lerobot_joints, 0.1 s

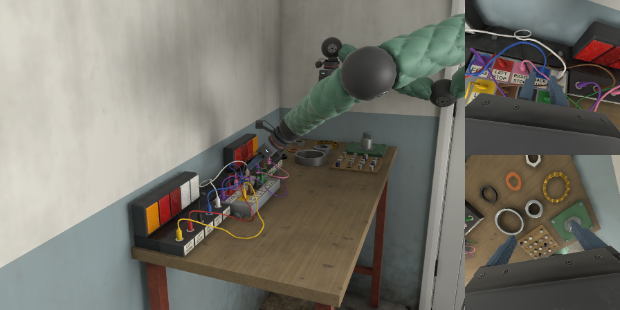R joints 50 6 -36 79 34 -116 39, 887 5 256, 0 0 -100, 0 -100 0, 110. L joints 55 71 -84 101 22 -49 85, 787 589 107, 65 28 -71, 39 -92 0, 28. Torso joints 900. Camera -274 1626 604, 71 -64 -30, -67 -74 -3
{"right_j1.pos": 50.0, "right_j2.pos": 5.5, "right_j3.pos": -36.3, "right_j4.pos": 79.1, "right_j5.pos": 34.1, "right_j6.pos": -116.3, "right_j7.pos": 38.8, "right_grip.pos": 100, "left_j1.pos": 55.1, "left_j2.pos": 71.0, "left_j3.pos": -84.5, "left_j4.pos": 100.7, "left_j5.pos": 21.6, "left_j6.pos": -49.2, "left_j7.pos": 85.1, "left_grip.pos": 25, "t1.pos": 900.4}

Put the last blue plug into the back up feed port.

{"right_j1.pos": 50.1, "right_j2.pos": 5.5, "right_j3.pos": -36.4, "right_j4.pos": 78.9, "right_j5.pos": 34.1, "right_j6.pos": -116.2, "right_j7.pos": 38.7, "right_grip.pos": 100, "left_j1.pos": 60.0, "left_j2.pos": 75.1, "left_j3.pos": -85.1, "left_j4.pos": 107.6, "left_j5.pos": 32.1, "left_j6.pos": -53.9, "left_j7.pos": 78.8, "left_grip.pos": 25, "t1.pos": 900.2}
